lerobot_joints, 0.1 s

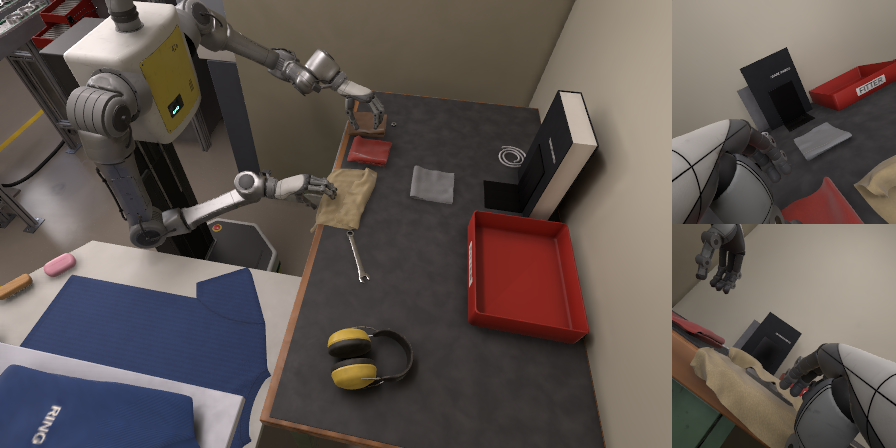R joints -7 9 -35 109 -62 -30 65, 557 -85 915, 74 8 -67, 66 7 74, 80, tips 11 3 134, 25 99 136, 7 99 136, -12 99 131. L joints 32 40 -37 122 16 -72 60, 656 149 1032, 29 -24 -93, -95 7 -31, 50, tips 13 -18 134, 25 -83 135, 6 -83 135, -11 -85 131. Torso joints 790. Base. Camera 761 -887 1820, -12 61 -78, 98 19 -1
{"right_j1.pos": -6.6, "right_j2.pos": 9.3, "right_j3.pos": -34.5, "right_j4.pos": 108.7, "right_j5.pos": -61.9, "right_j6.pos": -30.5, "right_j7.pos": 65.4, "right_grip.pos": 77, "right_thumb_x.pos": 10.8, "right_thumb_y.pos": 3.1, "right_thumb_z.pos": 133.9, "right_index_x.pos": 25.0, "right_index_y.pos": 98.6, "right_index_z.pos": 135.6, "right_middle_x.pos": 6.6, "right_middle_y.pos": 99.2, "right_middle_z.pos": 135.6, "right_ring_x.pos": -11.6, "right_ring_y.pos": 99.4, "right_ring_z.pos": 131.4, "left_j1.pos": 31.6, "left_j2.pos": 39.9, "left_j3.pos": -37.0, "left_j4.pos": 122.4, "left_j5.pos": 16.4, "left_j6.pos": -71.7, "left_j7.pos": 59.6, "left_grip.pos": 48, "left_thumb_x.pos": 13.2, "left_thumb_y.pos": -17.5, "left_thumb_z.pos": 134.0, "left_index_x.pos": 24.9, "left_index_y.pos": -83.3, "left_index_z.pos": 135.3, "left_middle_x.pos": 6.2, "left_middle_y.pos": -83.2, "left_middle_z.pos": 135.1, "left_ring_x.pos": -11.2, "left_ring_y.pos": -84.6, "left_ring_z.pos": 131.2, "t1.pos": 789.7, "forward.pos": 0.0, "left.pos": 0.0, "turn_left.pos": 0.0}

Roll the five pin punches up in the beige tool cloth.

{"right_j1.pos": -6.2, "right_j2.pos": 9.5, "right_j3.pos": -35.2, "right_j4.pos": 107.6, "right_j5.pos": -65.3, "right_j6.pos": -30.5, "right_j7.pos": 68.6, "right_grip.pos": 78, "right_thumb_x.pos": 11.1, "right_thumb_y.pos": 2.8, "right_thumb_z.pos": 134.0, "right_index_x.pos": 25.0, "right_index_y.pos": 99.6, "right_index_z.pos": 135.6, "right_middle_x.pos": 6.6, "right_middle_y.pos": 100.0, "right_middle_z.pos": 135.6, "right_ring_x.pos": -11.6, "right_ring_y.pos": 99.9, "right_ring_z.pos": 131.5, "left_j1.pos": 31.6, "left_j2.pos": 39.9, "left_j3.pos": -37.0, "left_j4.pos": 122.4, "left_j5.pos": 16.4, "left_j6.pos": -71.7, "left_j7.pos": 59.6, "left_grip.pos": 48, "left_thumb_x.pos": 13.3, "left_thumb_y.pos": -17.4, "left_thumb_z.pos": 134.0, "left_index_x.pos": 25.0, "left_index_y.pos": -82.8, "left_index_z.pos": 135.4, "left_middle_x.pos": 6.2, "left_middle_y.pos": -83.3, "left_middle_z.pos": 135.1, "left_ring_x.pos": -11.2, "left_ring_y.pos": -85.0, "left_ring_z.pos": 131.2, "t1.pos": 789.6, "forward.pos": 0.2, "left.pos": -0.1, "turn_left.pos": 0.0}
